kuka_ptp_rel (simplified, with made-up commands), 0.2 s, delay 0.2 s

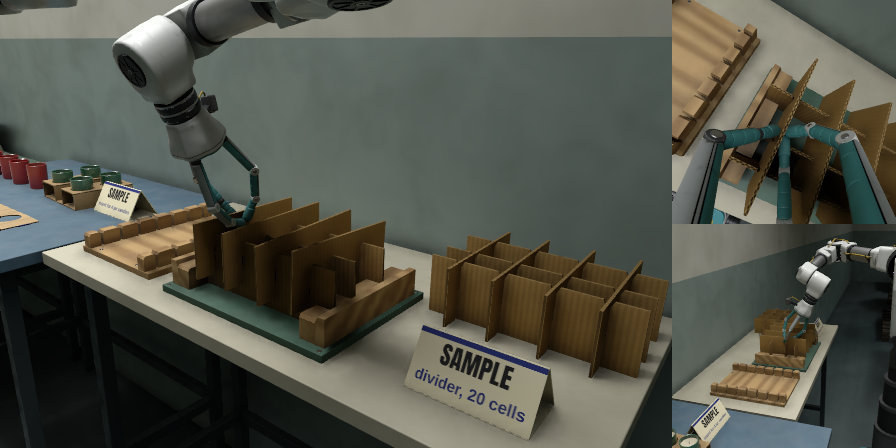R joints 98 39 -104 126 -122 76 0, 491 -71 113, 49 4 -87, 4 -100 -2, 5, tips 0 -12 199, 7 4 198, -5 4 198. Torso joints 356. Camera -45 -765 380, 71 64 -30, 67 -74 1

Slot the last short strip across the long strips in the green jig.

PTP_REL {A1 2.10, A2 -1.71, A3 0.52, A4 -2.00, A5 4.57, A6 2.43, A7 -2.47}
GRIP(25.5)
SET_thumb({thumb_x 0.0, thumb_y 1.6, thumb_z 0.4})
SET_index({index_x 1.3, index_y 0.7, index_z 0.6})
SET_middle({middle_x -1.7, middle_y 0.9, middle_z 1.0})
